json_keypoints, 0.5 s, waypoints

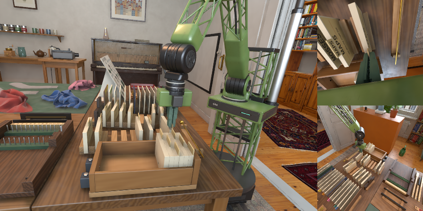R 815 115 80, 0 0 -100, -88 48 0, 2. Base. Camera 1241 493 346, -65 -69 -31, -74 67 7
{"arm": {"points": [814.7, 114.6, 199.7, 824.7, 109.3, 79.7, 805.0, 120.1, 79.7]}, "base": [0.0, 0.0, 0.000]}

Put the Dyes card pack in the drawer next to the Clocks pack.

{"arm": {"points": [814.6, 114.6, 211.7, 823.6, 109.9, 91.8, 806.1, 119.5, 91.7]}, "base": [0.2, 0.3, 0.000]}
